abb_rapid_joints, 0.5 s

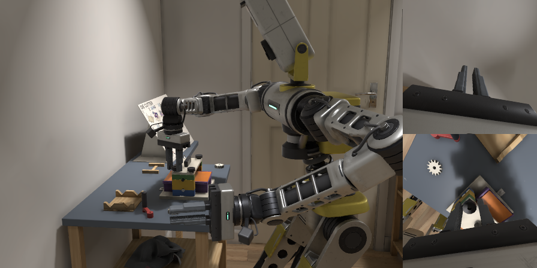R joints 77 43 -76 111 -97 99 25, 406 -158 114, 0 0 -100, 67 -74 0, 33. L joints 54 96 -97 131 -58 -53 43, 429 369 169, 100 0 0, 0 0 100, 13. Torso joints 378. Base. Camera 457 1155 511, -11 -97 -21, -99 11 -2
T_ROB_R: MoveAbsJ [76.7,43.1,-75.7,111.5,-97.1,98.6,24.6], vmax, fine, tool0;
T_ROB_R: g_MoveTo 33.1;
T_ROB_L: MoveAbsJ [53.7,95.8,-96.8,131.5,-58.2,-53.5,43.1], vmax, fine, tool0;
T_ROB_L: g_MoveTo 13.1;
Set_torso [378.2];
Set_base [0.0,0.0,0.0];

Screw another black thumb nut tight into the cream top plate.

T_ROB_R: MoveAbsJ [78.7,43.6,-78.3,111.8,-96.6,96.8,-43.8], vmax, fine, tool0;
T_ROB_L: MoveAbsJ [53.6,95.6,-96.9,131.3,-58.4,-53.7,43.2], vmax, fine, tool0;
Set_torso [379.6];
